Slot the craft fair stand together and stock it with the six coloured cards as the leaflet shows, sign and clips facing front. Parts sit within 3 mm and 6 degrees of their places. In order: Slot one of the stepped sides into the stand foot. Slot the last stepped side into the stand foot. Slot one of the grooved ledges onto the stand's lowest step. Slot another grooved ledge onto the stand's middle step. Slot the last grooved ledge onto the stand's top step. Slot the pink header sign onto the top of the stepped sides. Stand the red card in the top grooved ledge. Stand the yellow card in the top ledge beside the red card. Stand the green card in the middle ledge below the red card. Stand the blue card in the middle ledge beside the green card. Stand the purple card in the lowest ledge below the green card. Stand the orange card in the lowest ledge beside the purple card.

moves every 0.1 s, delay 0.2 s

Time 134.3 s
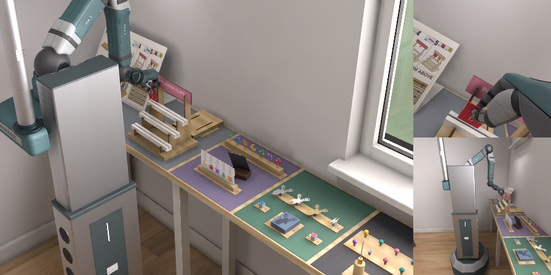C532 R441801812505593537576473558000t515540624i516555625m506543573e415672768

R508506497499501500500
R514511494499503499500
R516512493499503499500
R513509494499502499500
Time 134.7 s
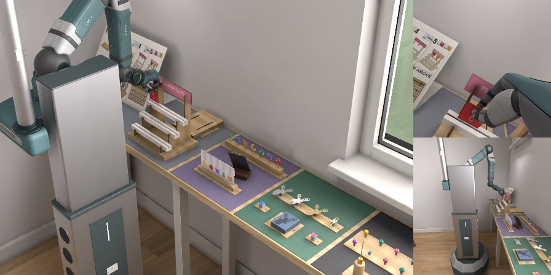C532 R443802811506593536577473558000t515540624i516555625m506543573e416673768

R507504496
R502501498
hold
hold
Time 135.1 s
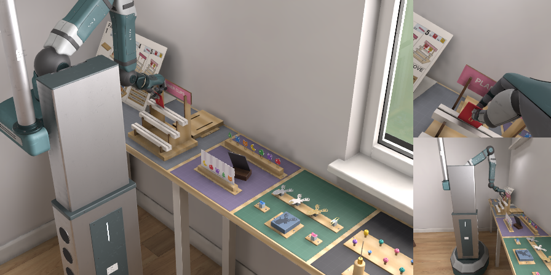C532 R448805809508593535578473556000t515540624i516555625m506543573e420677768

R500501500500501501500
R500502500
R500503500
R500503500
R500503500
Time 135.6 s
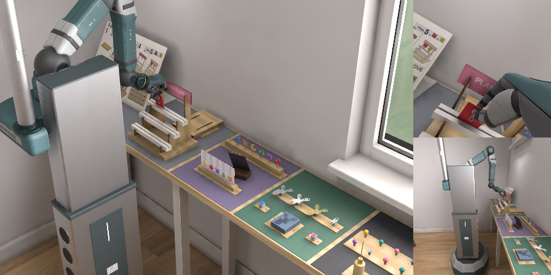C532 R448806809507593535579473555000t515540624i516555625m506543573e420677768

R500503500
hold
hold
hold
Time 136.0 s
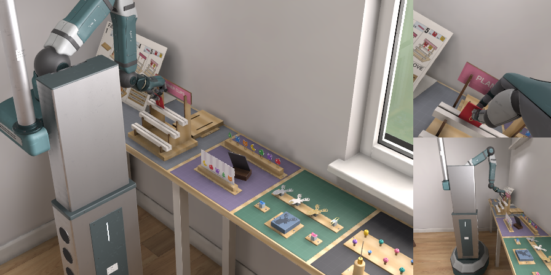C532 R448807809507593535579473555000t515540624i516555625m506543573e421678769

R500500500
R500501500
R500502500
hold
R501501501
R502501502501500499500
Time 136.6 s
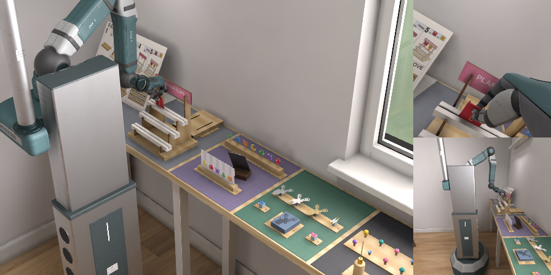C532 R448807809507593535579473555000t515540624i516555625m506543573e421679769

R502502502503500497500
R502502502505500495500
R503502502502500498500
R503501503498500502500
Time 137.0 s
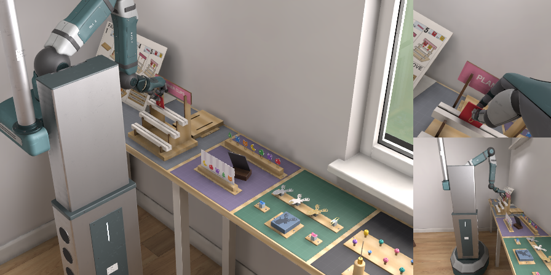C532 R449808810509593537578471555000t515540624i516555625m506543573e422680770

R503500503496500504500
R502499502496500504500
R502500501496500503500
R502500501497500502500
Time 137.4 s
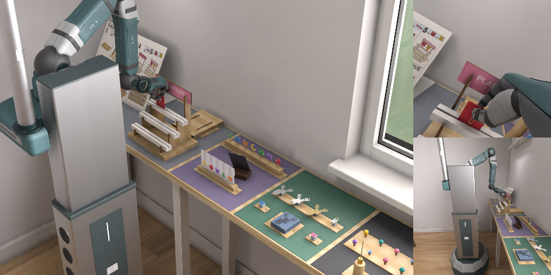C532 R450808811508593536579472555000t515540624i516556626m506543573e421679769

hold
hold
hold
Rt501499500i500501500m500500499
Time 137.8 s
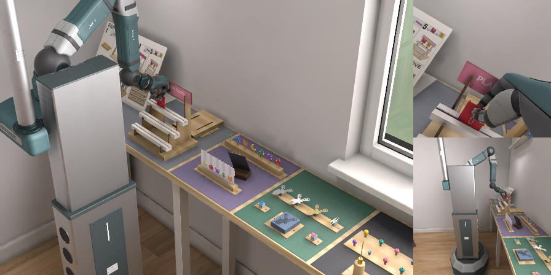C532 R450808811505594533579476556000t515540624i516556626m506543573e421678769

hold
hold
Ri500501500
Rt501499500
hold
Rt500499500
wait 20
R500497500
R500493500
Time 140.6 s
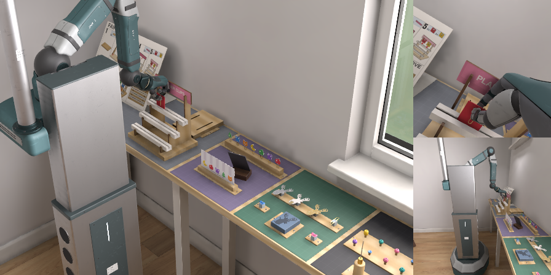C532 R450808811505594533579476556000t516538624i516557625m506544572e421678769

R500490500
R500489500
R498486499
R495485497
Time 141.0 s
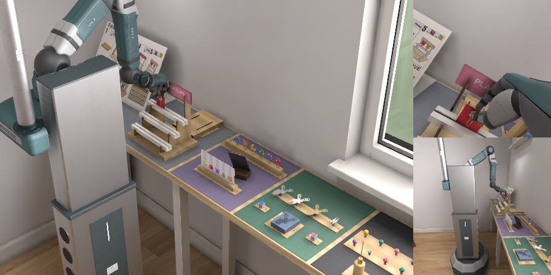C532 R450805811505594533579476556000t516538624i516557626m506544572e420676768

R496489497
hold
hold
hold
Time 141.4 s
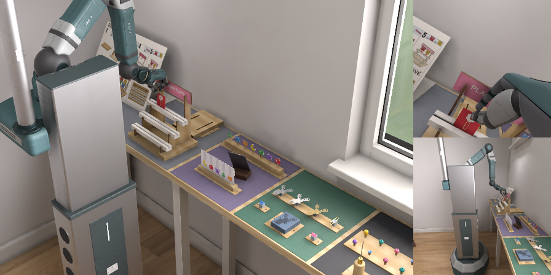C532 R449800810505594533579476556000t516538624i516557626m506544572e417671765

hold
R486503501499498502500t499493500i499506500m500500502
R472507503499496504500t499492500i499507500
R459511505498494505500
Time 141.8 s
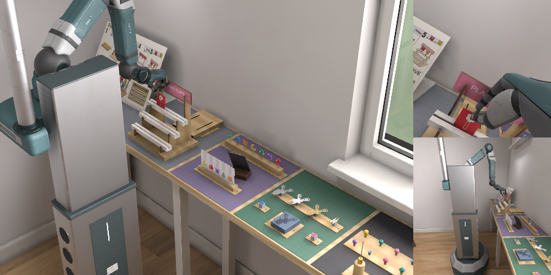C532 R449800810505594533579476556000t516537624i516557625m506544572e417671765

R452513507497493506500m500500501
R448515508497492507500
R447516509497491507500t500499500
R448520512496491507500
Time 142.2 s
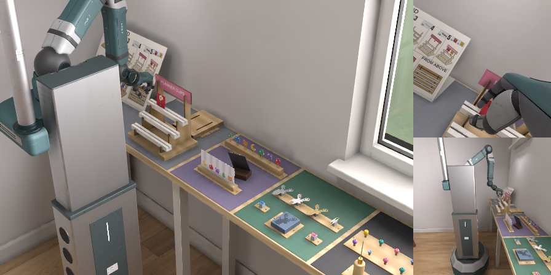C532 R431805812495595529575484564009t515530624i515563625m506544574e412672770

R451525517495491507500
R456530521495491507500
R460533523496492506500
R464532523496493505500
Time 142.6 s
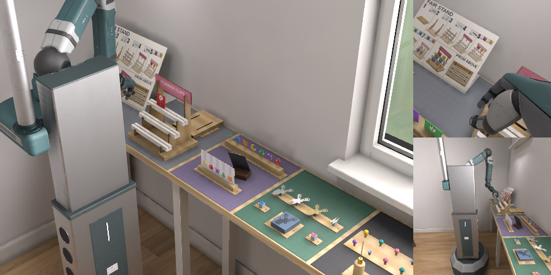C532 R411814817483596522568495574010t515529624i515564625m506544575e404677779

R468529521496494504500
R474523517497496504500
R480517512498497503500
R488509507
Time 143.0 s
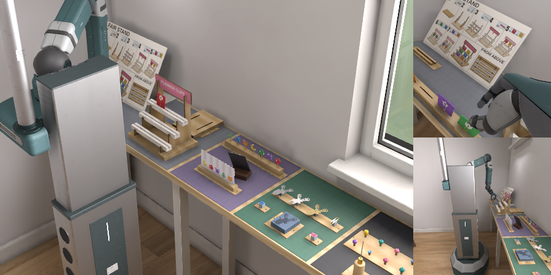C532 R397827825475596514560504580010t515529624i515564625m506544575e396688789

hold
R499500500
hold
hold
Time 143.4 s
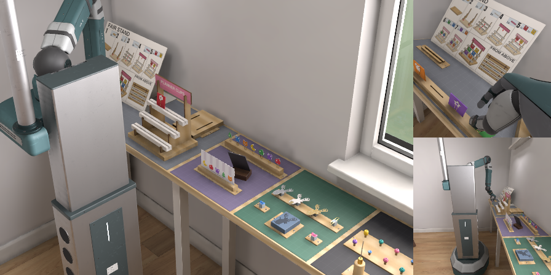C532 R393831827473595512559507581010t515529624i515564625m506544575e392692791

B506500500
B515500500
B527500500
B537500500
R500501501499500500500 B547500500
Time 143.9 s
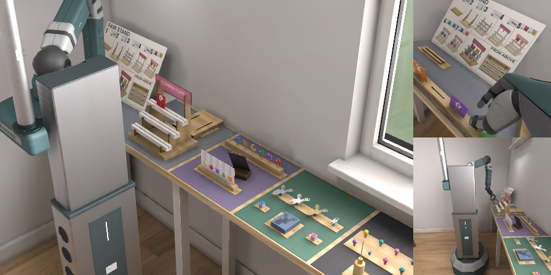C532 R390830830472595513559506581010t515529624i515564625m506544575e388692795

B555500500
B562500501
R499500501 B567500501
B570500501
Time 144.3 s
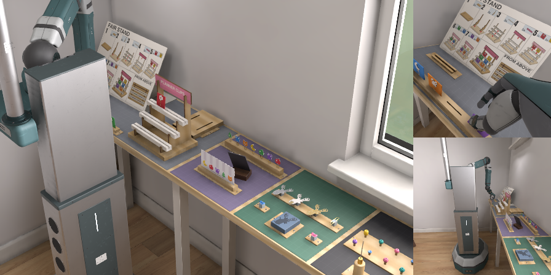C532 R379831842472595512559507581010t515529624i515564625m506544575e378692807

B571500500
B570500500
B567500500
B563500500
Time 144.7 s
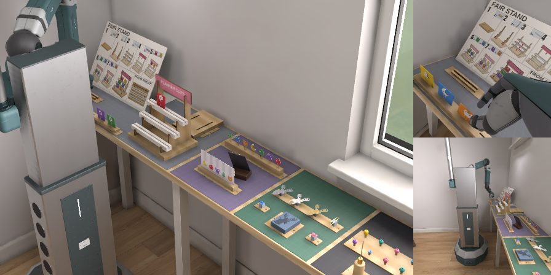C532 R359831863472595512559507581010t515529624i515564625m506544575e359691827

B556500500
B548500500
B538500500
B528500500
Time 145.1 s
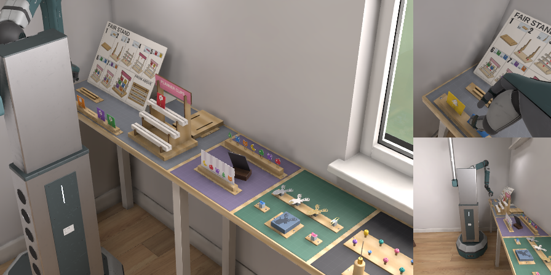C532 R341831883472595512559507581010t515529624i515564625m506544575e341691847

B517500500
hold
hold
hold
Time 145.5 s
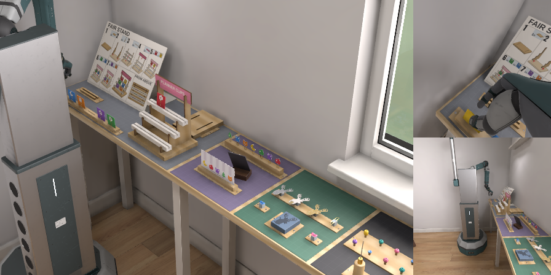C532 R333831892472595512559507581010t515529624i515564625m506544575e332691856

hold
hold
R502506497499500499500
R505512494499499499500
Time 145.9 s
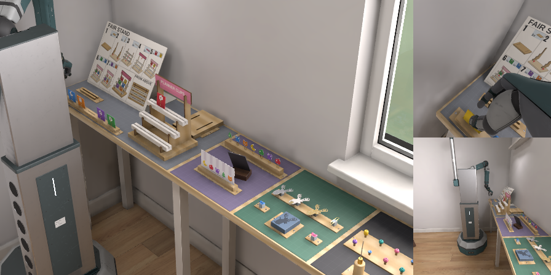C532 R333831892472595512559507581010t515529624i515564625m506544575e332691856

R504514496
R501512499
R500510500500500500500
R501508500
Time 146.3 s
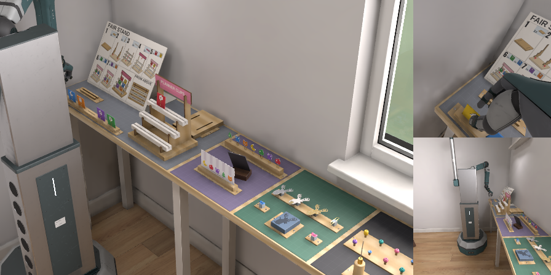C532 R334834890473596511558507581010t515529624i515564625m506544575e334695857

R501506500
R500502500
hold
hold
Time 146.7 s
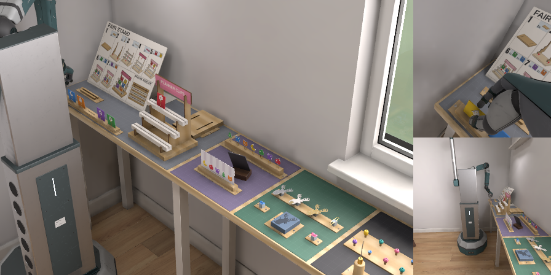C532 R334838890473596510558507581010t515529624i515564625m506544575e334698858

Rt500505500i500495500
hold
Rt500505500i501494500
Rt500505500i501494500
Rt500504500i501494500
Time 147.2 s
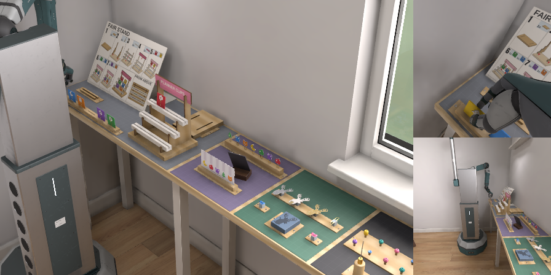C532 R334838890473596511558507581005t515533624i515560626m506544574e334698858

Rt500504500i501494500
Rt500504500i500495500
Rt500501499i500497499
Ri500498499m500500499
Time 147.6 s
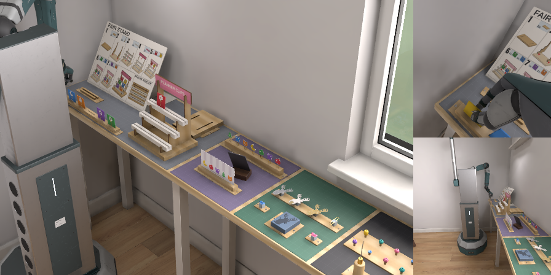C532 R334838890473596511558507581000t515537625i517554626m506544574e334698858

Rm500500498
hold
Rt500502500
hold
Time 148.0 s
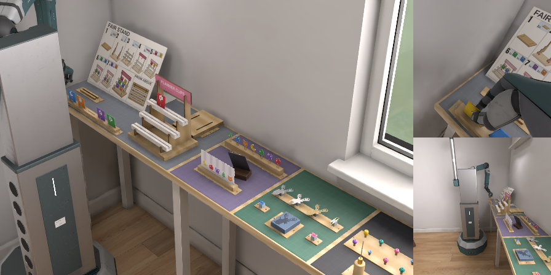C532 R334838890473596511558507581000t515536624i516553626m506544573e334698858

R500495500
R500490500
R501484500
R504480498501501500500
R515475497503503498500t500502499m500500499
